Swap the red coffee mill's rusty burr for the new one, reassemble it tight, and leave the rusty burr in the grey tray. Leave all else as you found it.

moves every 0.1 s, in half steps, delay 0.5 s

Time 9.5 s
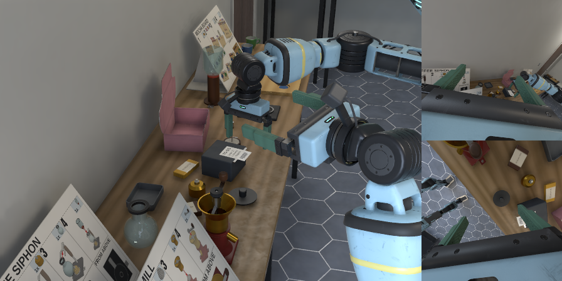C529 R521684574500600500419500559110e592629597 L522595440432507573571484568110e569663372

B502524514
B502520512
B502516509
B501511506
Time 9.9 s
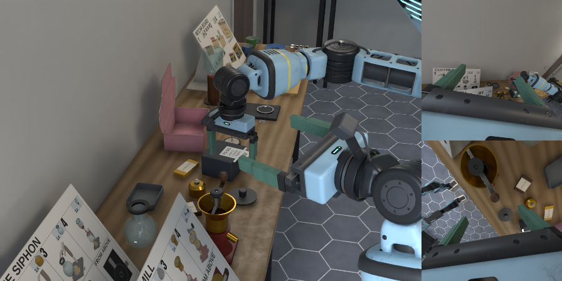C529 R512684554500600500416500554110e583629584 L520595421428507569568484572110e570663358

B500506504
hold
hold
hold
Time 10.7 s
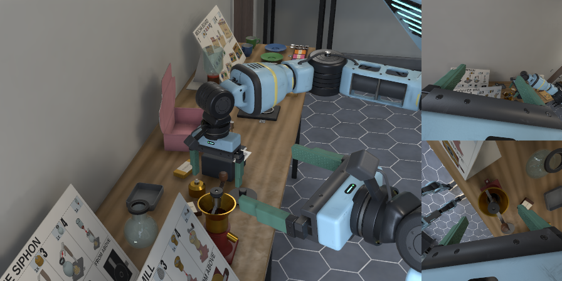C529 R503684534500600500413500549110e572629568 L519595401424507565563484576110e572663341

hold
hold
R499522504500500500460
R498542506500500500460
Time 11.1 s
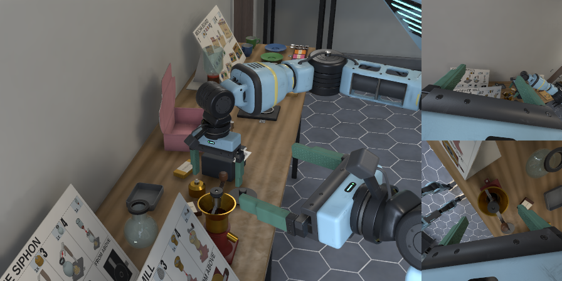C529 R503684534500600500413500549110e572629568 L518595401424507565563484576110e572663341

R498550508500500500460
R498544506
R499536502
R500526500500500500460
R501514498500500500466
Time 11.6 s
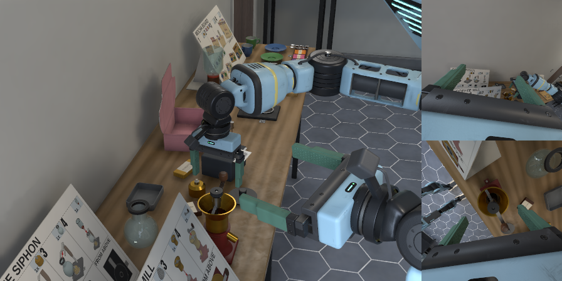C529 R503688534500600500413500549110e572631568 L519595401424507565563484576110e572663341

hold
hold
R500498500500500500460
R500500500500500500460
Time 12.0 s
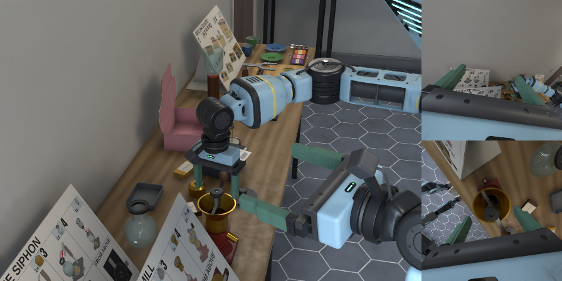C529 R502696535500600500413500549078e572635567 L518595402424507565563484576110e572663341

R500500500500500500463
hold
hold
hold
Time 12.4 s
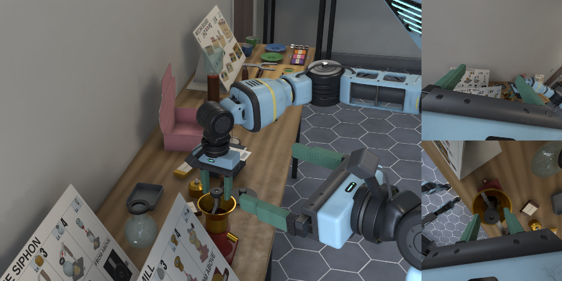C529 R502698535500600500413500549052e572636567 L518595402424507565563484576110e572663341

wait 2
R500500500500456500500
R500500500498414499500e500496500
R500500500498398499500
R502500501498398499500
R502500501498398499500
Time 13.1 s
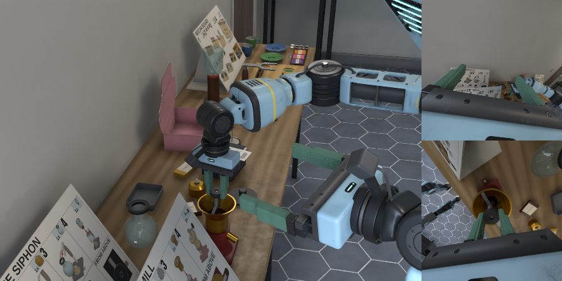C529 R502698535500600500413500549030e572636567 L518595402424507565563484576110e572663341

R502500501498398499500e502498501
R502500501498398499500
R502500501498398499500
R502500501498398499500
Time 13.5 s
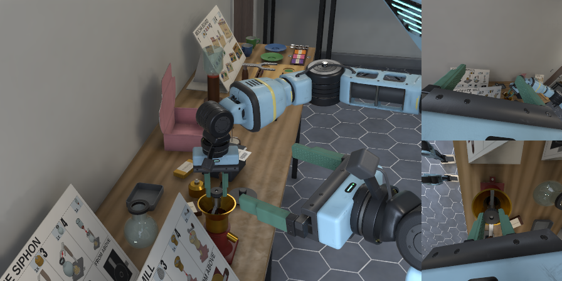C529 R502698535500600500401500490030e572635567 L518595401424507565563484576110e572663341

R504500501498398499500e501498502
R504500501498398499500
R504500501499398498500
R504500501499398498500
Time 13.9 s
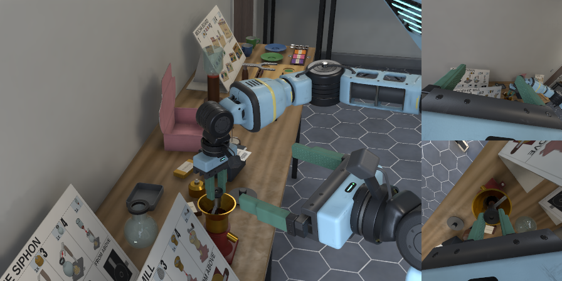C529 R502697535500600501437500423030e572636567 L518595401424507565563484576110e572663341

R503500503499398498500e499496504
R503500503499398498500
R503500503499398498500
R503500503499398498500
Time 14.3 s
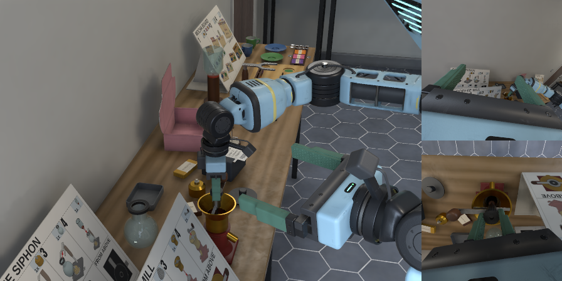C529 R502697535499600501509501400030e572636567 L518595401424507565563484576110e572663341

R503500505499398498500e501498498
R503500505499398498500
R503500505499398498500
R501500504499398498500
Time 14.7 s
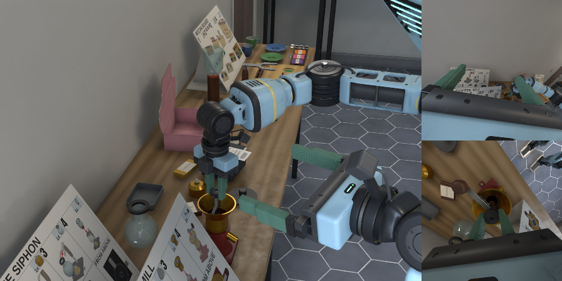C529 R502697535499600501583501444030e572636568 L518595401424507565563484576110e572663341

R501500504499398498500e499496498
R501500504501398498500
R501500504500400500500
R501500504500398500500
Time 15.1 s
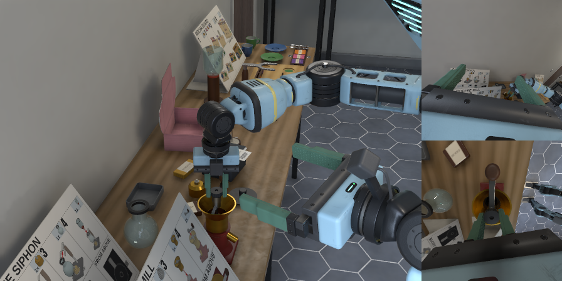C529 R502697535499600500598501519030e572636568 L518595401424507565563484576110e572663341

R499500504500398500500e498496499
R499500504500398500500
R499500502500406500500
R499500502500442500500
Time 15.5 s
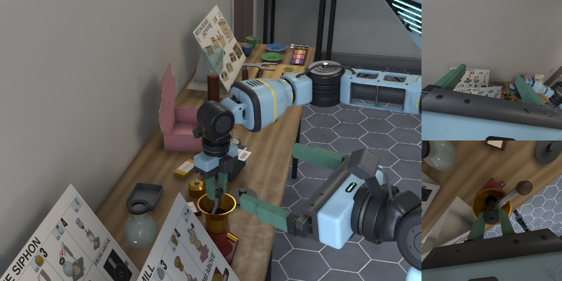C529 R502697535500600500557500582030e572637568 L518595401424507565563484576110e572663341

R499500502500480500500
hold
hold
R499500502500546500513
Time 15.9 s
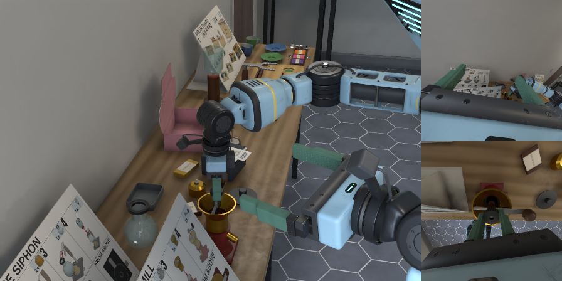C529 R502697535500600500484500599030e572637568 L518595401424507565563484576110e572663341

R499500502500594500500e501494498
R500500500500610500500
R501498498500608500500
R501502498501608498500
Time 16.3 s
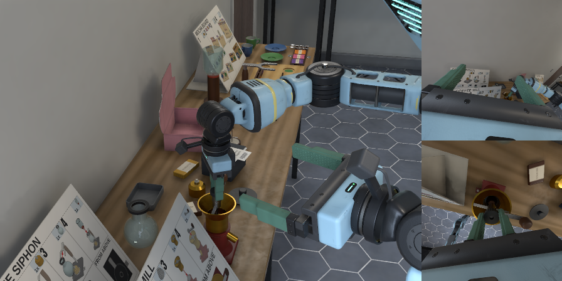C529 R502697535500600500475500597030e572637568 L519595401424507565563484576110e572663341

R500500500501610498500e498496499
R501500498502610501500
R500500500502608501500
R500498500500608500500e500498500
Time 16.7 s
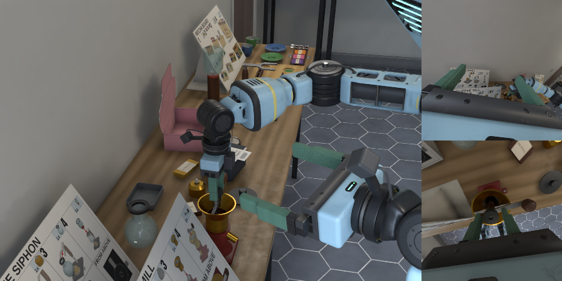C529 R502697535500600500549500587043e572636568 L518595402424507565563484576110e572663341

R500500500501610498500
R500500500502610499500
R501502498502610501500e500498500
R501500498500610500500
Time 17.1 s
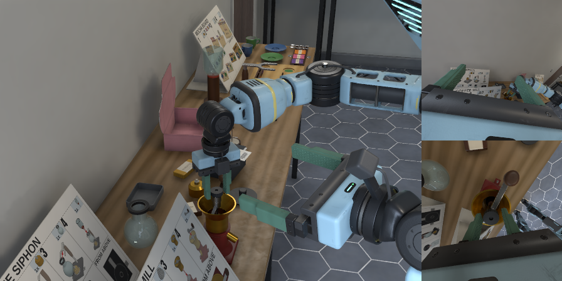C529 R502697535500600500598500522043e572636568 L518595402424507565563484576110e572663341

R500498500500608500500
R500502500500608500500e500496500
R500500500502610501500
R500498500502610501500
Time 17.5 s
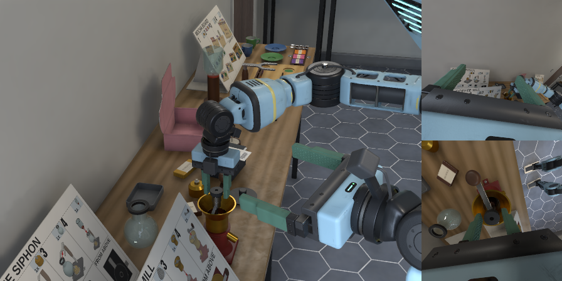C529 R502697535500600500587500451043e572636567 L518595402424507565563484576110e572663341

R501500498500608500500
R500500500500608500500e498496501
R499500502501610498500
R500500500500610500500
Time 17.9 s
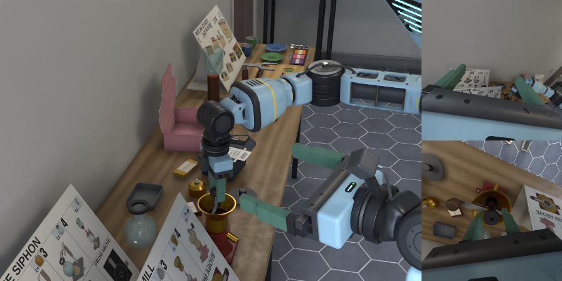C529 R502697535500600500511500401043e572635567 L518595402424507565563484576110e572663341

R501500498500610500500e502498501
R500500500502610501500
R500500500502594501460
R502502499500516500460
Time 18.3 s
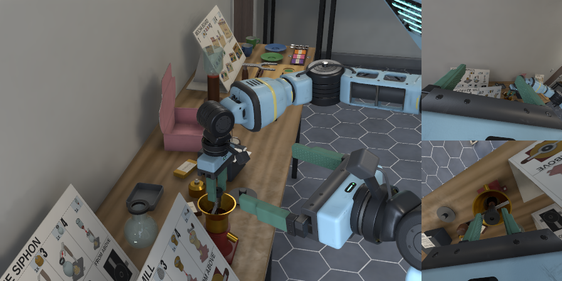C529 R502697535501600500434500425043e572636567 L518595402424507565563484576110e572663341

R500500500498434499461e500498500
R502498501498398499500
R502498501500392500500
R502498501500390500500e500498500
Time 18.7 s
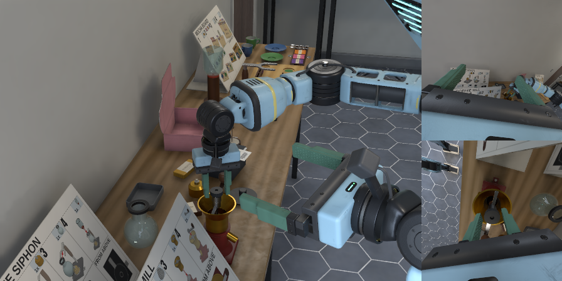C529 R502697535500600500400500495039e572636567 L519595401424507565563484576110e572663341

R502498501498390499500
R502498501498390499500
R502498501500392500500e499498502
R502498501500392500500
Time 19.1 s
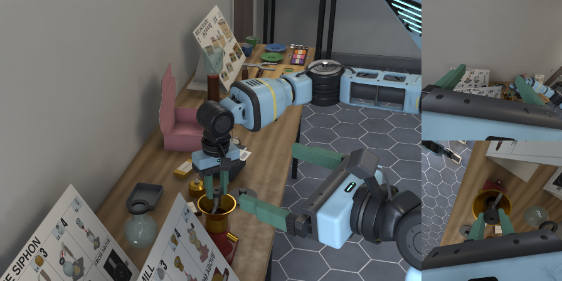C529 R502697535500600500417500445030e572636568 L518595401424507565563484576110e572663341

R502498501498392499500
R502498501498390499500e500498500
R502498501498390499500
R502498499498392499500
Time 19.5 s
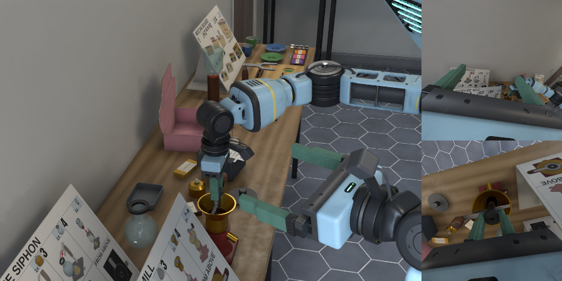C529 R502697535500600500485500401030e572636567 L518595401424507565563484576110e572663341

R502498499498392499500
R502498499498392499500e500496500
R502498499498392499500
R502498499498392499500
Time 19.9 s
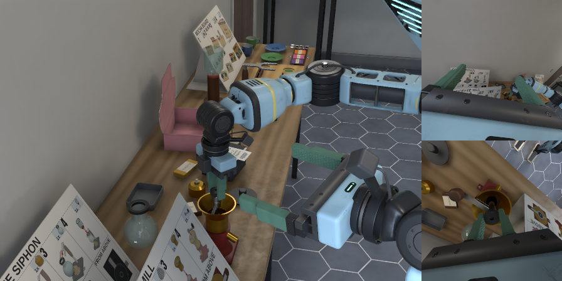C529 R502697535500600500571500429030e572636567 L518595401424507565563484576110e572663341

R502498499499392498500
R502498499499392498500e498496499
R502498499499392498500
R504498499498392499500
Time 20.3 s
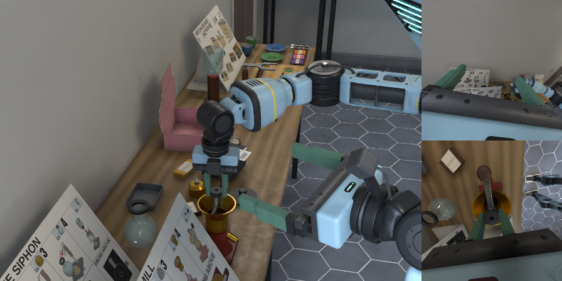C529 R502697535500600500600500504030e572636568 L518595402424507565563484576110e572663341

R504498499498390499500
R504498499499390498500e501496498
R504498499498400499500
R504498499498438499500
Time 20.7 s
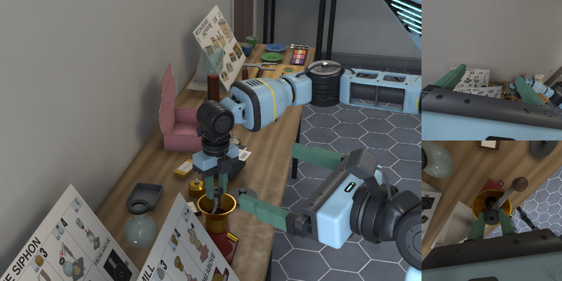C529 R502697535500600500565500576030e572636568 L518595402424507565563484576110e572663341

hold
hold
hold
R504498499501546498513
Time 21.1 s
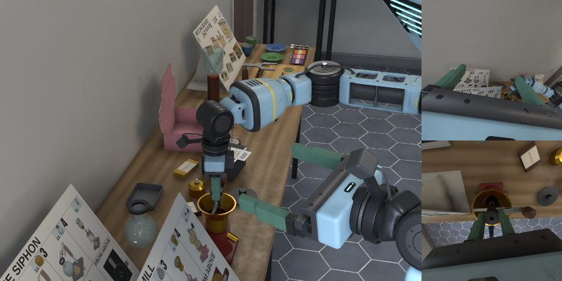C529 R502697535500600500499500600030e572636568 L518595402424507565563484576110e572663341

R504498499501594498500e501496498
R502498501500610500500
R498500501500610500500
R499504502500610500500e498500499
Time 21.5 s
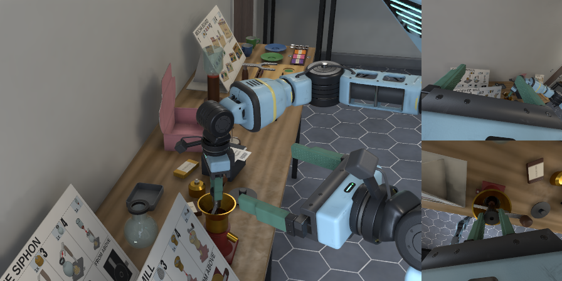C529 R502697535500600500480500598030e572636568 L518595402424507565563484576110e572663341

R500500500500610500500
R500498500502608501500
R500500500502608499500e497498497
R499500498501610498500
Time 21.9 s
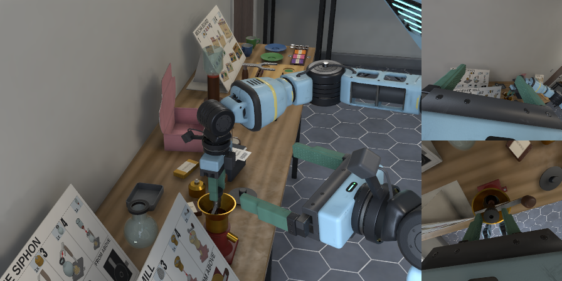C529 R502697535500600500554500584043e572636568 L519595401424507565563484576110e572663341

R498500499500610500500
R500500500502610501500e502496501
R502498501502610501500
R500498500500608500500
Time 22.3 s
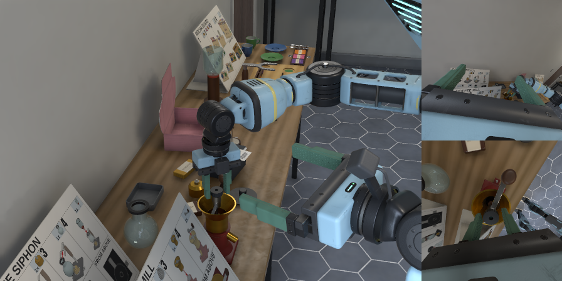C529 R502697535500600500599500517043e572636568 L518595402424507565563484576110e572663341

R500502500500608500500e500500500
R500500500501610498500
R500498500500610500500
R500502500502608501500e500496500
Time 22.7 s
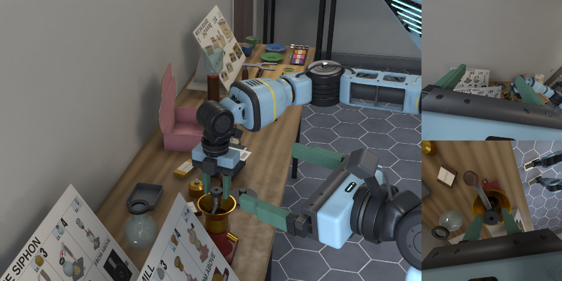C529 R502697535500600500584500446043e572636568 L518595402424507565563484576110e572663341

R500500500502608501500
R498498499500610500500
R500502500500610500500e500500500
R500500500500610500500
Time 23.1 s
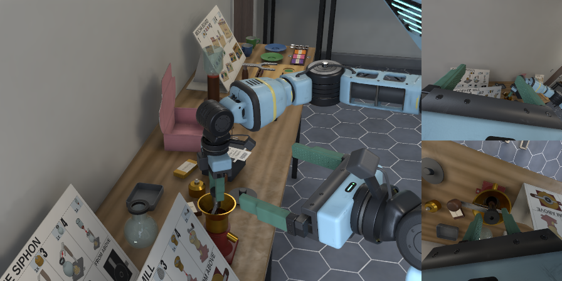C529 R502697535500600500506500400043e572636568 L518595401424507565563484576110e572663341

R500498500500608500500
R500500500501608498500e499496498
R500500500502594499460
R498500499500518500460
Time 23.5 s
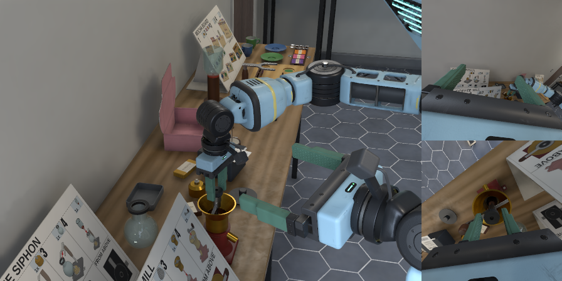C529 R502697535500600500438500422043e572636567 L518595401424507565563484576110e572663341

R500502500498434501460
R500500500499396502469
R500500500500390500500e500496500
R500500500498390499500
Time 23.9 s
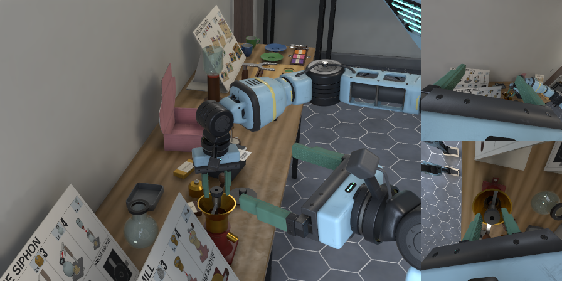C529 R502697535501600500400501492043e572635567 L518595402424507565563484576110e572663341

R500500500498390499500
R500500500498390499500e500500500
R500500500498390501500
R500500500498392501500
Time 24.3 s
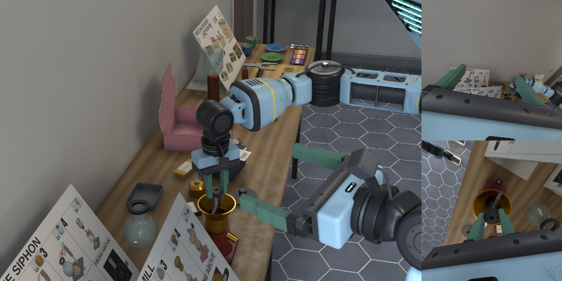C529 R502697535500600500415500448031e572636567 L518595402424507565563484576110e572663341

R500500500498392499500e500498500
R500500500498390499500
R500500500498390499500
R500500500498390499500
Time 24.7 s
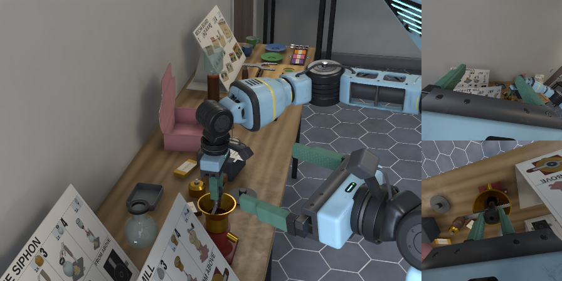C529 R502697535500600500492500400031e572636567 L518595402424507565563484576110e572663341

R500500500496390499500e501498498
R501500498496392499500
R501500498498392499500
R501500498498390499500
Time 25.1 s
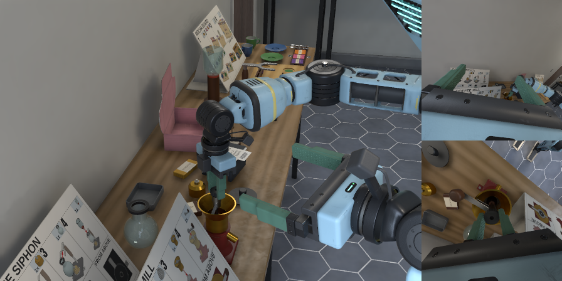C529 R502697535500600501568501427031e572636567 L518595401424507565563484576110e572663341

R501500498499390498500e498496499
R500500500499390498500
R500500500498390499500
R500500500500390500500
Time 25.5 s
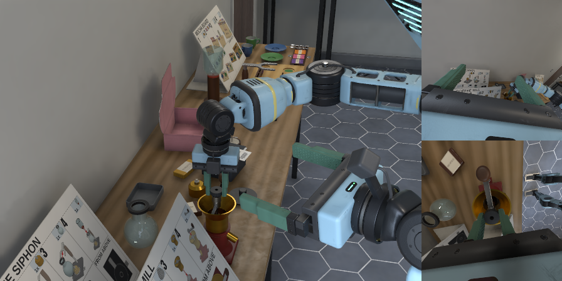C529 R502697535500600500600500502031e572636567 L518595402424507565563484576110e572663341

R500500500500390500500e501496496
R500500500498390499500
R500500500498398499500
R500500500498438499500
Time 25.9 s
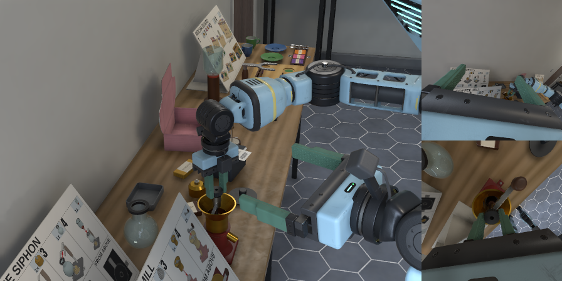C529 R502697535500600500573500568031e572636568 L518595402424507565563484576110e572663341

R500500500498478499500
hold
hold
R500500500500548500512e499494502
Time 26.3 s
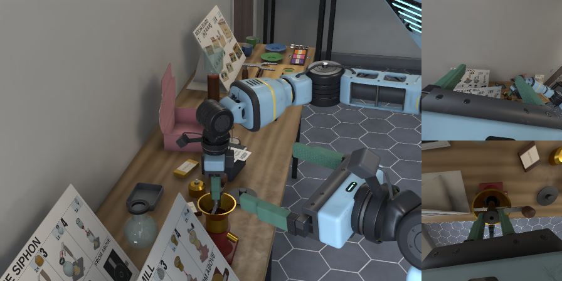C529 R502697535500600500490500599031e572636567 L519595401424507565563484576110e572663341

R500500500500594500500
R500500500500608500500
R500500500500608500500e500498500
R502500499500610500500
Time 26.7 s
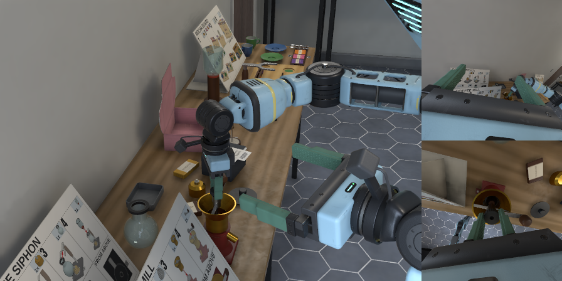C529 R502697535500600500480500598031e572636567 L518595401424507565563484576110e572663341

R500498500500610500500
R500502500501610498500e499498498
R500500500502610499500
R500498500502608501500
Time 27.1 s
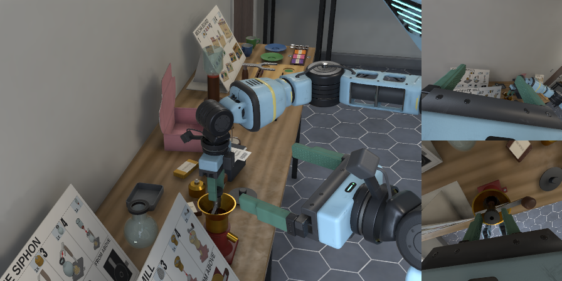C529 R502697535500600500554500584043e572636567 L518595402424507565563484576110e572663341

R500500500500608500500
R500502500500610500500e501498498
R500500500502610501500
R500498500502610499500
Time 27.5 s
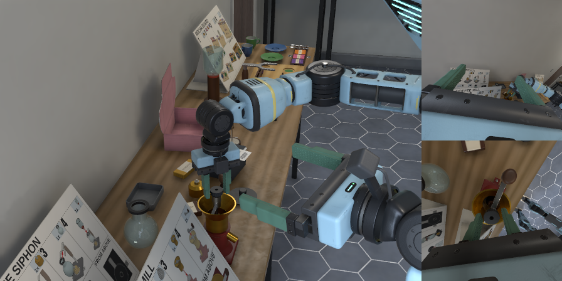C529 R502697535500600500599500516043e572636567 L518595402424507565563484576110e572663341

R501504498501608498500e498500499
R500500500500608500500
R499498502502610501500
R500498500502610501500e500496500
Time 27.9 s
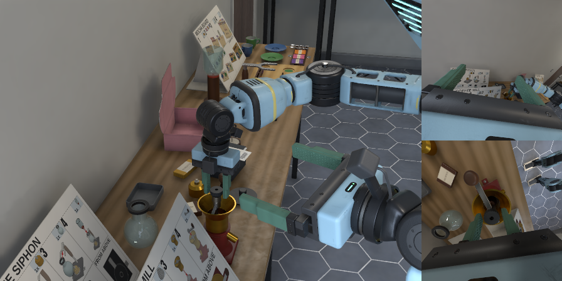C529 R502696535500600500578500438043e572635567 L519594402424507565563484576110e572663341

R501502498500610500500
R500500500500608500500
R499500502500608500500e500496500
R499500502500610500500
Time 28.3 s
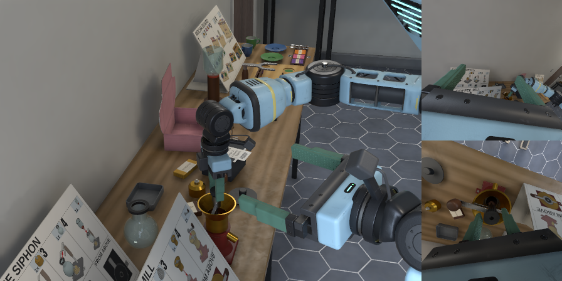C529 R502696535500600500506500400043e572636567 L518595402424507565563484576110e572663341

R501500498500610500500
R501502498501610498500e499498498
R500500500502594501460
R500498500502516501460
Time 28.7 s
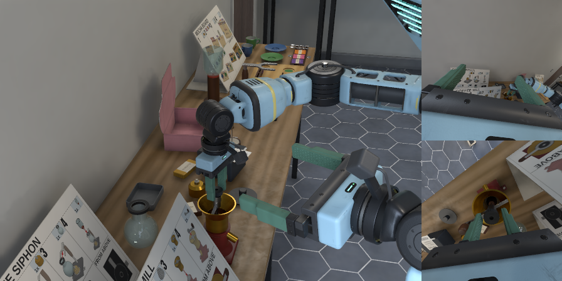C529 R502697535500600500430500428043e572635567 L518595402424507565563484576110e572663341

R500500500500434500463
R500500500498398499500
R500500500498390499500e500498500
R500500500498390499500
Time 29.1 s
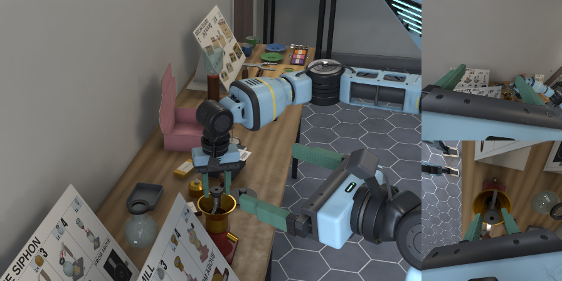C529 R502697535500600500400500500037e572635567 L518595402424507565563484576110e572663341

R500500500498390499500
R500500500498390499500e500500500
R500500500498392499500
R500500500498392499500
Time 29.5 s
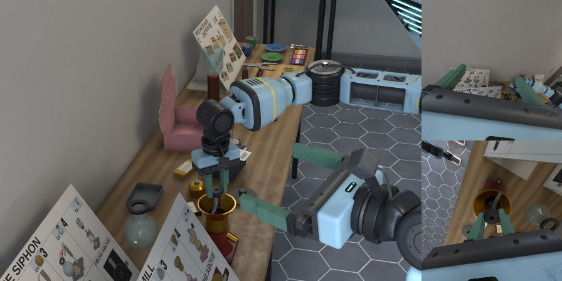C529 R502697535500600500414500449031e572636567 L518595402424507565563484576110e572663341

R500500500498390499500e500500500
R500500500498390499500
R500500500498390499500
R500500500496390499500e500500500
